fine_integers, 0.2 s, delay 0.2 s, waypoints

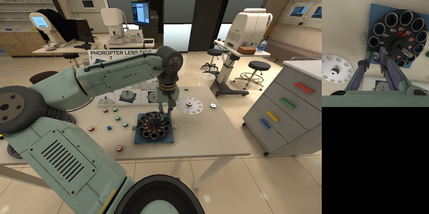R 580 -35 64, 0 0 -100, -16 99 0, 22. Base. Camera 238 -2 434, 72 -2 -69, -3 -100 0
57965,-3467,6432,-2581,31303,64,2168,0,0,0

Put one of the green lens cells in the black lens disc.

57971,-3486,5743,-2584,31305,66,1214,6,-23,1
